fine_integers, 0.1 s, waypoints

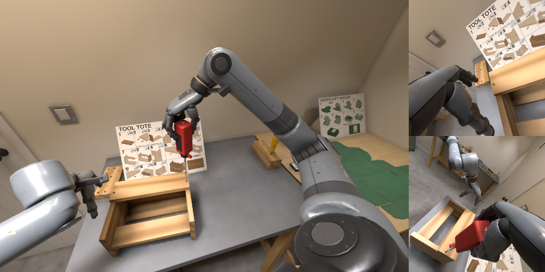R 503 -205 385, 0 2 -100, 36 93 2, 35, tips 7 20 122, 26 71 124, 6 71 124, -14 43 57. L 559 88 214, 0 2 -100, -100 6 0, 96, tips 16 11 122, 29 -104 124, 6 -104 124, -18 -105 121. Base. Head -32 34. Camera 126 -47 648, 70 -44 -56, -53 -85 0
50296,-20479,38540,5672,30885,244,3493,709,1956,12246,2569,7066,12434,560,7132,12364,-1357,4294,5651,55860,8801,21421,-21480,22773,161,9600,1643,1084,12246,2881,-10363,12429,560,-10434,12440,-1777,-10464,12142,0,0,0,-5609,5939

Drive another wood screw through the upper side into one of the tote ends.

50185,-20663,38343,5767,30844,258,2027,1754,6163,10830,2387,4854,11726,560,4957,11290,-1331,4181,5669,55844,8707,21446,-21494,22785,79,9600,1664,1081,12260,2843,-10372,12461,560,-10476,12431,-1798,-10489,12133,0,0,-8,-5563,5941
